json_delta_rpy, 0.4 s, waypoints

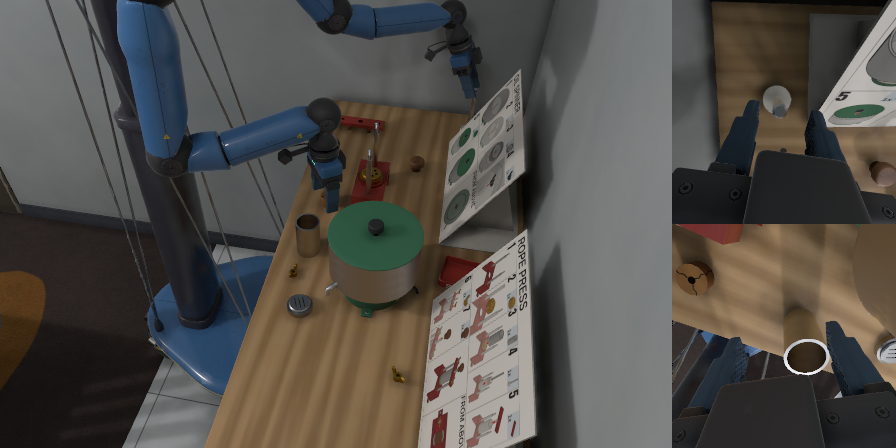R 334 -94 144, 0 0 -100, 56 -83 0, 76. L 650 410 158, 38 -6 -92, -17 -99 0, 45. Base. Camera 565 -1095 1083, -14 69 -71, 98 20 0

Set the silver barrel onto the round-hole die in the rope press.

{"right": {"position": {"x": 0.1, "y": 0.6, "z": 0.0}, "rotation": {"roll": -0.1, "pitch": 0.0, "yaw": 0.0}}, "left": {"position": {"x": 8.2, "y": -1.0, "z": -20.5}, "rotation": {"roll": 0.4, "pitch": -0.3, "yaw": 0.0}, "grip": 0.05}, "base": {"forward": -0.1, "left": -0.1, "turn_left": 0.0}}
